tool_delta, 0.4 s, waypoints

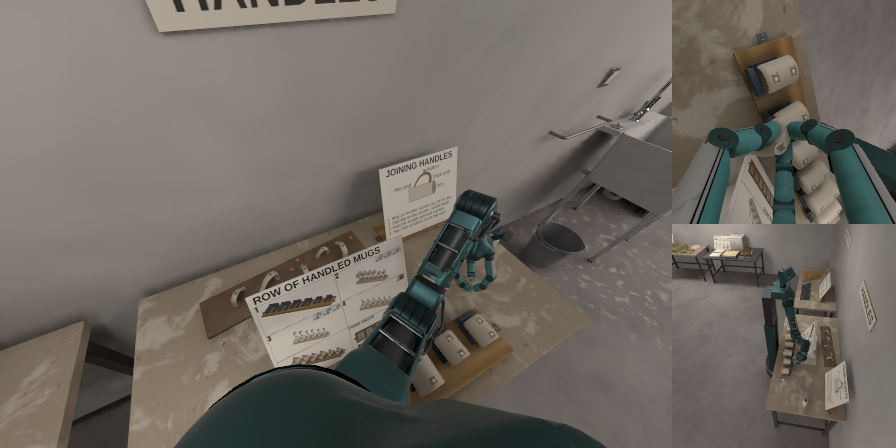R 353 567 298, 18 86 -48, -41 -38 -83, 7, tips 0 -12 151, 10 6 152, -10 6 152. Base. Head -24 48. Camera 766, 0 74 67, 100 0 0

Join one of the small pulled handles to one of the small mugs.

R531517580494494507493t500507496i488492492m509495495
